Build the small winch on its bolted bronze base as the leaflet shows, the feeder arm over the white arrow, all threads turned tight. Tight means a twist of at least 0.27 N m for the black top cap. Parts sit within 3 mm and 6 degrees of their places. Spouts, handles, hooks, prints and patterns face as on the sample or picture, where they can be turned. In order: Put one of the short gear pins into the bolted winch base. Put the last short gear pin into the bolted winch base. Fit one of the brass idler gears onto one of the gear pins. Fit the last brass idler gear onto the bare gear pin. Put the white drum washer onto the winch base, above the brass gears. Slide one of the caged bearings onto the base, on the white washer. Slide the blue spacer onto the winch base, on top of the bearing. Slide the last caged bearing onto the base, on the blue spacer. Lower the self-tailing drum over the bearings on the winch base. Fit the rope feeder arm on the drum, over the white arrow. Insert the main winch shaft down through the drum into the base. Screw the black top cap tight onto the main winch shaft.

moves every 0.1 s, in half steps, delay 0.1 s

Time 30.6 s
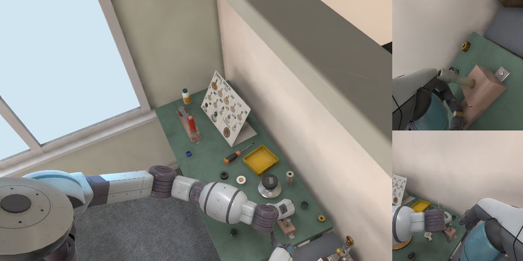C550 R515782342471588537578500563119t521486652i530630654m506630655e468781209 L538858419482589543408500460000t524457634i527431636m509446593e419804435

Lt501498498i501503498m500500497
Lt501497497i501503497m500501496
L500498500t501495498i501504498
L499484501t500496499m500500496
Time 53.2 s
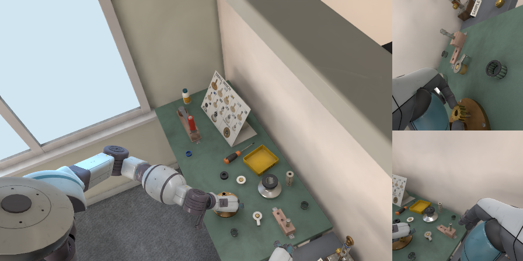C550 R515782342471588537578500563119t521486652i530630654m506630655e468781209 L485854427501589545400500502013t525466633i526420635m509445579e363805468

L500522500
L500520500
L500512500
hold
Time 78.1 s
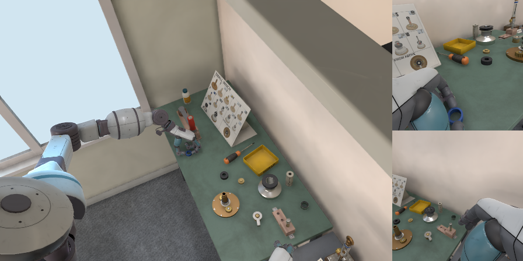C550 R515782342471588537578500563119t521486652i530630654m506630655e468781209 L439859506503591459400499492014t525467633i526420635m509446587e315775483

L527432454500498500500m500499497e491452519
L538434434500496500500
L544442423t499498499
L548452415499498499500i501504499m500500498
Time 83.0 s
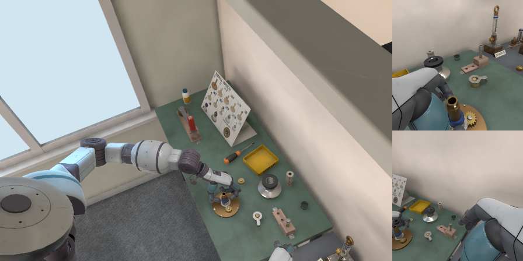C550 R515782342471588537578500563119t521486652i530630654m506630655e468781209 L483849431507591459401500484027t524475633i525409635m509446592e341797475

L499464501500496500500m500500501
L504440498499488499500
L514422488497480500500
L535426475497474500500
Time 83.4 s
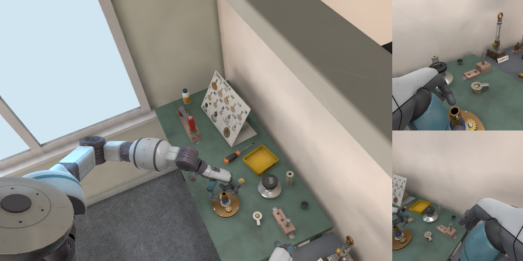C550 R515782342471588537578500563119t521486652i530630654m506630655e468781209 L484837430511591459403500476026t524474633i525409635m509446593e341796476

L566446466499472499500
L590472467499470499500
L606492474499470499500
L610508481499470499500
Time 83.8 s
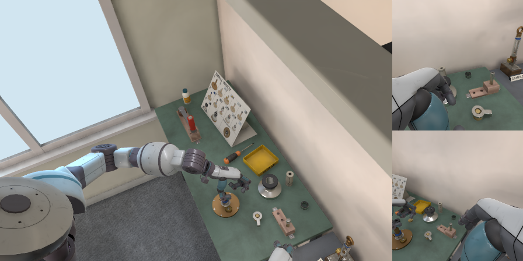C550 R515782342471588537578500563119t521486652i530630654m506630655e468781209 L501829424520590460410500455026t524474633i525409635m509446593e359807467

L610516489499468499500
L609522493500468497500e598536436
L607526498500468497500
L608532500500470497500
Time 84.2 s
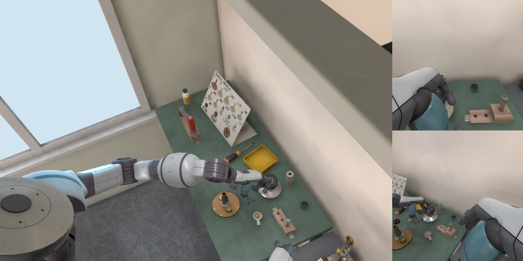C550 R515782342471588537578500563119t521486652i530630654m506630655e468781209 L525833423529589464423499436026t524474633i525409635m509446593e380814454

L606536502500468497500
L605540503500468497500e589510427
L603544505501468496500e588502429
L601548505501468496500e585498426
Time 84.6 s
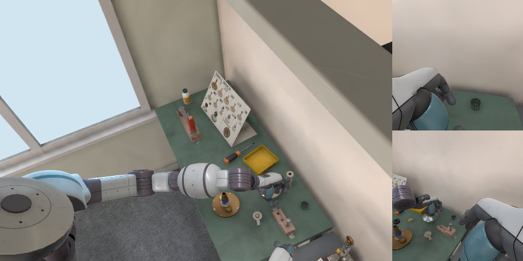C550 R515782342471588537578500563119t521486652i530630654m506630655e468781209 L548841424538588470439499421027t524474633i525409635m509446593e399816439

L592558502501468499500e583496422
L579554501503474497500e571492432
L555550497503482497500
L530536498503490497500
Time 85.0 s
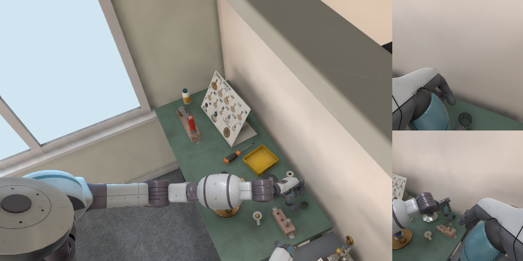C550 R515782342471588537578500563119t521486652i530630654m506630655e468781209 L565852424543587477454499411027t524474633i525409635m509446593e414815425

L510518498
hold
hold
hold
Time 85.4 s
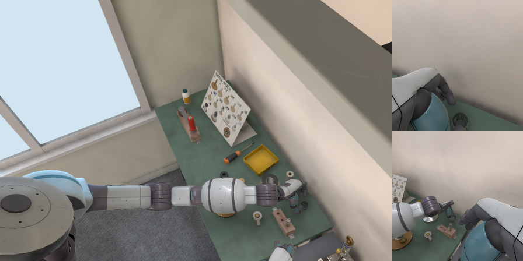C550 R515782342471588537578500563119t521486652i530630654m506630655e468781209 L566854424544587479456500410027t524474633i525409635m509446593e415815423

hold
L508518497
L515532495499500501500
L513536495
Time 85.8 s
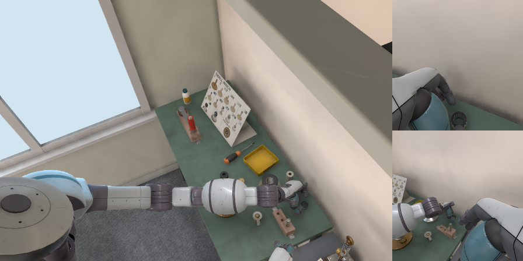C550 R515782342471588537578500563119t521486652i530630654m506630655e468781209 L568858424544587478456500410027t524474633i525409635m509446593e416815421

L507526498
L501516499
hold
hold
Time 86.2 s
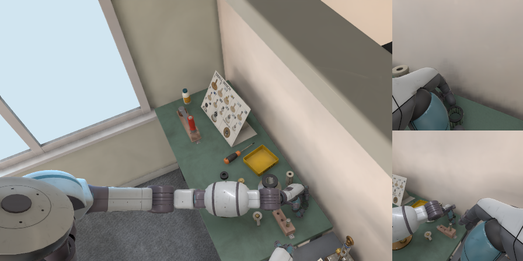C550 R515782342471588537578500563119t521486652i530630654m506630655e468781209 L569861423544587478456500410027t524474633i525409635m509446593e417815420

Lt500497500i500504500
Lt500495500i500505500
Li500505500
Lt500497500i501505500
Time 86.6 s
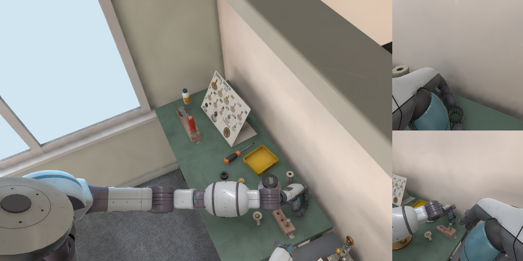C550 R515782342471588537578500563119t521486652i530630654m506630655e468781209 L569861423544587478456500410020t524471633i525414635m509446593e417815420

Lt500498500i501505500
Lt500498500i501505500
Lt500497500i500501500
Lt500500499i500501499
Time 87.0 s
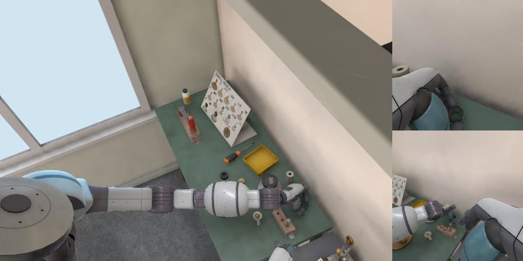C550 R515782342471588537578500563119t521486652i530630654m506630655e468781209 L569861423544587478456500410016t524468633i526417636m509446593e417815420

Lt500498499i500503498m500500497
Lt500497499i501506498m500501496
L497486500500502500500t500496499
L493462502500510500500t500495499i501506499m500500496
L476442505500520500500m500500496e470496552
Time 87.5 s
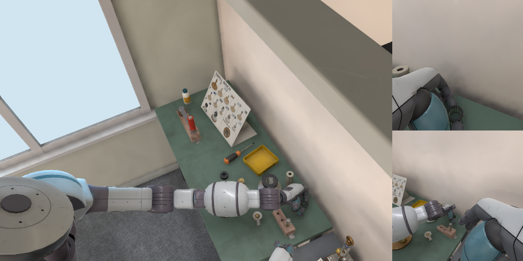C550 R515782342471588537578500563119t521486652i530630654m506630655e468781209 L568859423543587478455500411015t524468633i526419635m509447589e416815422

L448432508500530500500i501506498m500500496e445498578
L425436512500538500500m500500496e426500589
L414442512497540500500e419496591
L407452511497540500500m500500496e414490590
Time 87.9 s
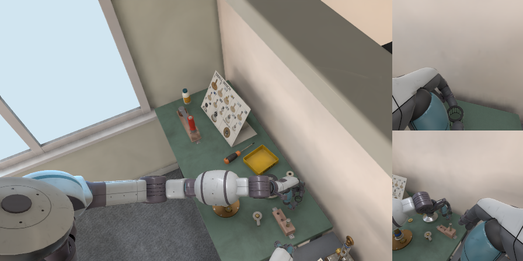C550 R515782342471588537578499563119t521486652i530630654m506630655e468781208 L556846425538587470436501423015t524467634i526419635m509446584e402814439

L405456509499540501500
L403460509499542501500
L401464511496542502500m500499498
L401466513496540502500
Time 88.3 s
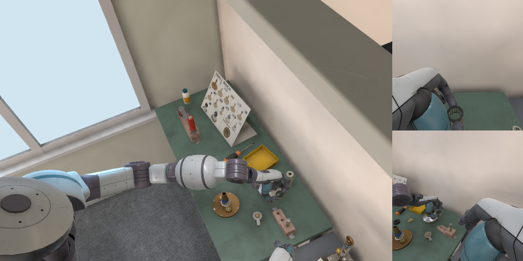C550 R515782342471588537578499563119t521486652i530630654m506630655e468781208 L535837426528588461417501445014t524467634i526419635m509446580e384810456

L401466511499540501500
L401468511499540501500e424452571
L400472509496540502500e424448565
L398478511496540502500
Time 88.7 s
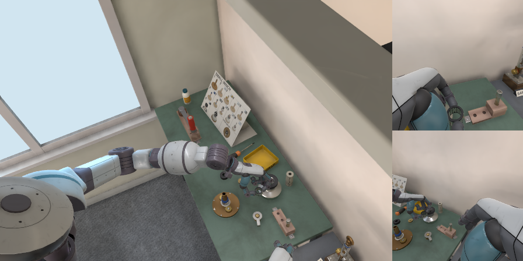C550 R515782342471588537578500563119t521486652i530630654m506630655e468781209 L514830428515588455405501470015t524467634i526419635m509445579e367801471

L398480511499540501500
L400490509499540501500
L404502508497540503500
L422520506497532503500
